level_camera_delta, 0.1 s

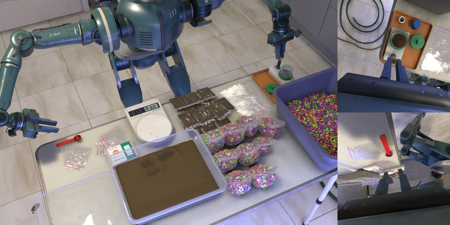R -468 1125 905, 75 59 29, -37 0 93, 27. L 486 1122 1302, 12 97 -22, -88 0 -48, 13. Base. Camera 1233, -1 76 65, 100 2 0

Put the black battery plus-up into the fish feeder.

R500500500 L499505501500500500495 B500500500
